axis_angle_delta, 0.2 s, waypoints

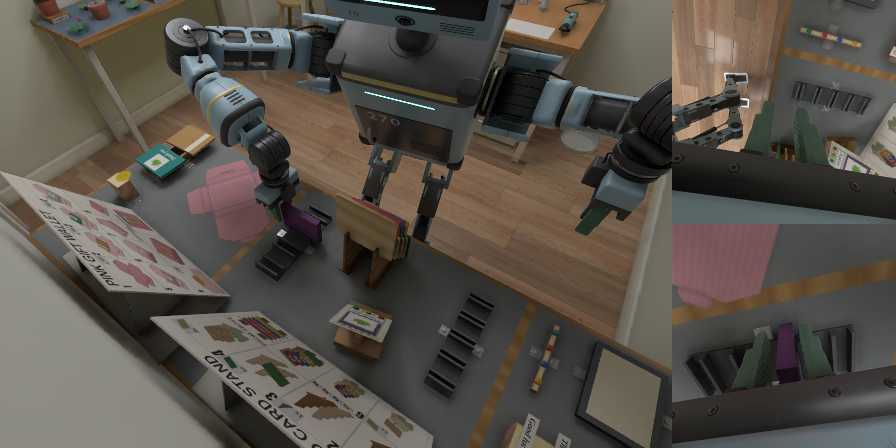R 418 -204 55, 0 0 -100, -99 14 0, 32. L 380 408 301, 0 0 -100, 99 -16 0, 22. Base. Camera 890 211 785, -54 -29 -79, -44 90 -3

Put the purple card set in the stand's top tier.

right position: 0.0 0.0 0.0; gripper: 1.6
left position: 0.0 0.0 0.0
base: 0.0 0.0 0.0
